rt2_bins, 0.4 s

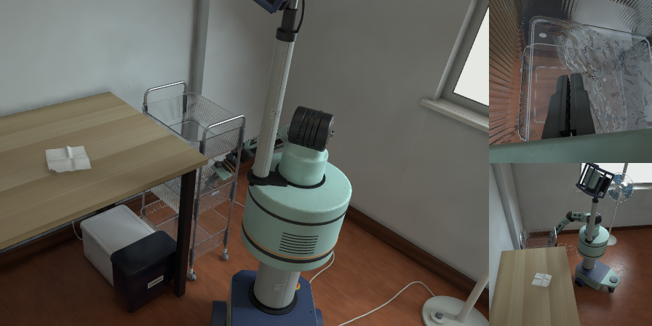R 426 318 423, -37 65 -66, 56 72 40, 2. Camera -1249 315 1636, 84 -8 -53, -1 -99 13

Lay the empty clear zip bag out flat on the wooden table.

0 129 129 131 133 126 129 255
